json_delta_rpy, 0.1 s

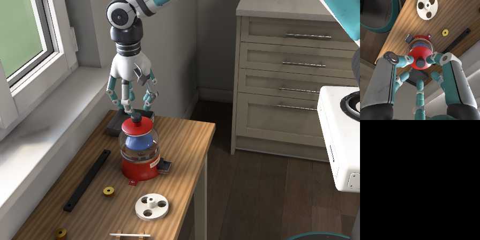R 652 -16 231, 0 0 -100, 92 -40 0, 55, tips 0 -36 146, 34 -11 147, 21 29 147, -21 29 147, -34 -11 147. Base. Camera 384 862 801, 14 -81 -57, -99 -14 -4

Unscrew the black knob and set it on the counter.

{"arm": {"position": {"x": 0.3, "y": -0.6, "z": -3.9}, "thumb": {"thumb_x": 0.0, "thumb_y": 1.4, "thumb_z": -0.6}, "index": {"index_x": -2.1, "index_y": 0.1, "index_z": -0.3}, "middle": {"middle_x": -1.0, "middle_y": -2.3, "middle_z": -0.3}, "ring": {"ring_x": 1.2, "ring_y": -1.4, "ring_z": -0.3}, "little": {"little_x": 2.6, "little_y": 0.3, "little_z": -0.3}}}
